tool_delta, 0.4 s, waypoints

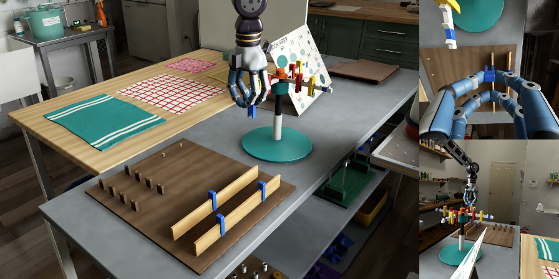R 83 380 873, 0 100 0, 73 0 -68, 11, tips 18 -12 145, 18 14 145, -18 5 143, -18 -4 142. Base. Camera 1499, -2 49 87, 100 4 0

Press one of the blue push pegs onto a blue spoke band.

R545458420499500501489t500532480i500456469m500464473r500535473 B500500500
